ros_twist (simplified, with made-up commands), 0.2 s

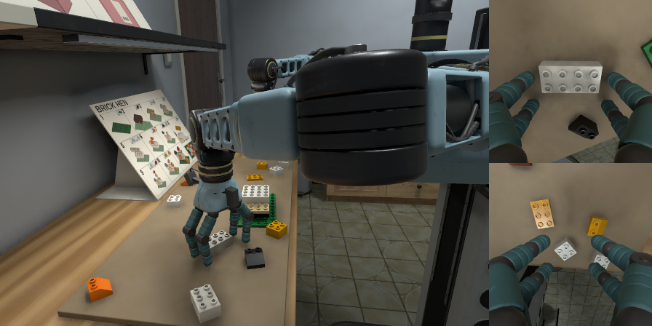R 407 -210 909, 0 0 -100, 12 -99 0, 44, tips 19 -30 131, 19 30 131, -19 30 130, -19 -29 131. L 435 219 832, 0 0 -100, -57 -82 0, 78, tips 19 47 131, 19 -47 131, -19 -47 131, -19 47 131. Base. Camera 285 691 1157, 19 -93 -32, -98 -19 -4

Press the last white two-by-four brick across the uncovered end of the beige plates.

right_twist: {linear: {x: 0.000, y: 0.000, z: 0.000}, angular: {x: 0.00, y: 0.00, z: 0.00}}
right_gripper: {position: 0.044}
right_thumb: {thumb_x: 0.000, thumb_y: 0.000, thumb_z: 0.000}
right_index: {index_x: 0.000, index_y: 0.000, index_z: 0.000}
right_middle: {middle_x: 0.000, middle_y: 0.000, middle_z: 0.000}
right_ring: {ring_x: 0.000, ring_y: 0.000, ring_z: 0.000}
left_twist: {linear: {x: 0.000, y: 0.000, z: 0.000}, angular: {x: 0.00, y: 0.00, z: 0.00}}
left_gripper: {position: 0.060}
left_thumb: {thumb_x: 0.000, thumb_y: -0.059, thumb_z: 0.000}
left_index: {index_x: 0.000, index_y: 0.058, index_z: 0.000}
left_middle: {middle_x: 0.000, middle_y: 0.052, middle_z: 0.002}
left_ring: {ring_x: 0.000, ring_y: -0.061, ring_z: 0.000}
cmd_vel: {linear: {x: 0.000, y: 0.000}, angular: {z: 0.00}}
